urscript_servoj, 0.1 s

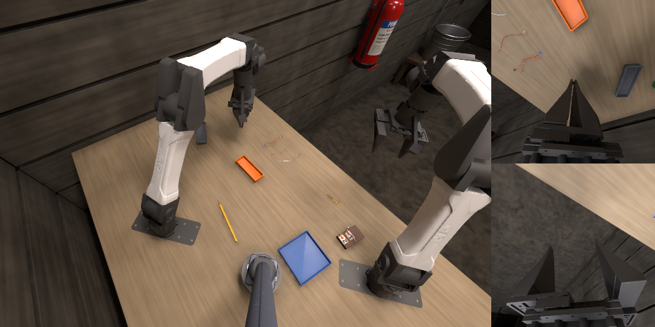R joints -1 26 72 83 87 -1, 398 -297 127, -1 5 -100, -1 100 5, 75. L joints 18 37 61 81 91 25, 430 164 98, 2 1 -100, -12 99 1, 4. Head 14 55. Camera -90 18 635, 56 14 -82, 25 -97 0
servoj([-0.0119, 0.4480, 1.2509, 1.4538, 1.5234, -0.0205]) # right
rq_move(0) # right
servoj([0.3113, 0.6432, 1.0601, 1.4212, 1.5856, 0.4292]) # left
rq_move(242) # left
set_head([0.2480, 0.9604])

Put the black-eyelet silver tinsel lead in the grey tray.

servoj([0.2219, 0.6166, 1.0275, 1.4694, 1.5887, 0.4154]) # left
rq_move(247) # left
